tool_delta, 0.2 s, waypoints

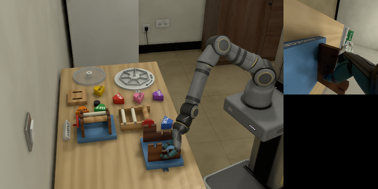R 89 1049 1096, -78 60 -14, 23 8 -97, 14, tips 11 25 105, 20 52 105, 5 50 106. Base. Camera 1887, 0 56 83, 100 0 0

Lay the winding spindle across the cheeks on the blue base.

R498500480500500500505t501500500i500501500m500503500 B500500500
